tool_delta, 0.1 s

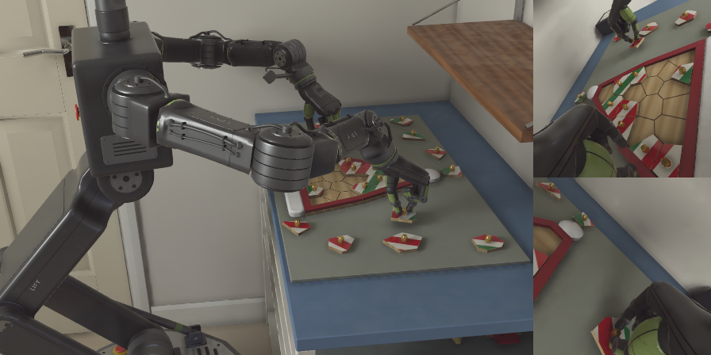R 258 710 1273, 0 100 0, 97 0 25, 1, tips 15 34 124, 16 57 125, 6 44 73, -10 40 65, -21 39 59. L 106 684 1591, 0 100 0, -77 0 64, 12, tips 15 -28 124, 15 -66 126, 7 -43 72, -10 -41 62, -21 -40 57. Base. Camera 757, -2 44 90, 100 4 0

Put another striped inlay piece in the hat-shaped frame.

R510496479500500498499t501515495i502488496m500500497r500500498l501500497 L472520501500500467501t500500500i500500500m499500502r500500502l501500502 B500500500
